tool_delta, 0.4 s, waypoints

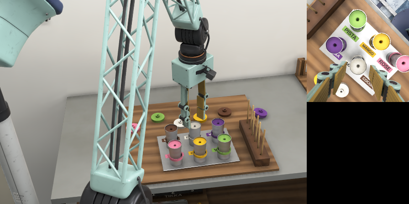R 79 908 1203, 0 100 1, -75 1 -66, 59. Base. Camera 1047, -4 57 82, 100 7 0

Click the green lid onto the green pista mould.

R422496486500500525474 B500500500
